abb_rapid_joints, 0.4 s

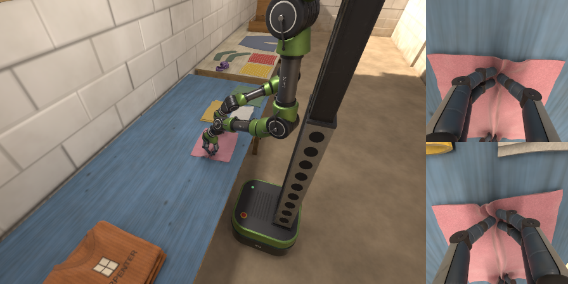R joints -29 -7 78 -28 -37 -137, 410 -70 828, -1 0 -100, -100 -7 1, 0, tips 0 -11 146, 12 6 147, -12 6 146. L joints -20 -13 83 -27 -35 -139, 395 139 828, 0 0 -100, 100 7 0, 0, tips 0 8 146, 12 -9 147, -12 -9 147. Torso joints 836. Base. Camera 26 976 1725, 29 -69 -67, -93 -37 -2
T_ROB_R: MoveAbsJ [-29.4,-7.4,77.8,-27.5,-36.8,-137.2], vmax, fine, tool0;
T_ROB_R: g_MoveTo 0.0;
T_ROB_R: Set_thumb [0.0,-10.7,145.7];
T_ROB_R: Set_index [11.5,6.2,147.0];
T_ROB_R: Set_middle [-11.5,6.4,146.2];
T_ROB_L: MoveAbsJ [-19.8,-13.1,83.0,-26.7,-35.3,-139.4], vmax, fine, tool0;
T_ROB_L: g_MoveTo 0.2;
T_ROB_L: Set_thumb [0.0,8.3,146.5];
T_ROB_L: Set_index [11.5,-8.8,147.0];
T_ROB_L: Set_middle [-11.5,-9.1,147.4];
Set_torso [835.9];
Set_base [0.0,0.0,0.0];

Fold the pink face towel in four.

T_ROB_R: MoveAbsJ [-28.8,-8.5,85.3,-24.1,-42.2,-142.2], vmax, fine, tool0;
T_ROB_R: Set_thumb [0.0,1.1,140.3];
T_ROB_R: Set_index [11.5,-4.1,142.5];
T_ROB_R: Set_middle [-11.5,-2.0,142.5];
T_ROB_L: MoveAbsJ [-19.0,-14.2,90.3,-22.9,-40.5,-144.4], vmax, fine, tool0;
T_ROB_L: g_MoveTo 0.0;
T_ROB_L: Set_thumb [0.0,-5.2,140.6];
T_ROB_L: Set_index [11.5,1.3,143.1];
T_ROB_L: Set_middle [-11.5,1.7,143.1];
